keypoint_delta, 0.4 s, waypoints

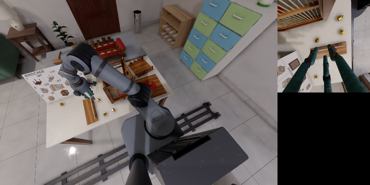R -387 708 363, 1 100 -1, 82 -1 -58, 40. Base. Camera 874, 0 87 50, 100 0 0

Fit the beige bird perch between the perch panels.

R467602449497499501497500501 B500500500
